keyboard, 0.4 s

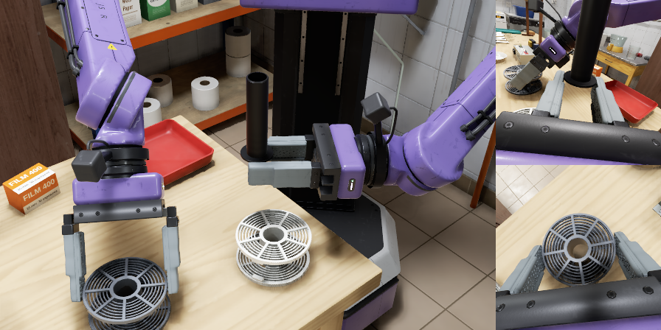R -139 499 435, 7 77 -64, -99 0 -10, 94. L 9 427 568, -100 -2 -5, -5 0 100, 38. Camera 539, 0 61 80, 100 1 0

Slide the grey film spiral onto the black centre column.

R> f1 s2 L> x10
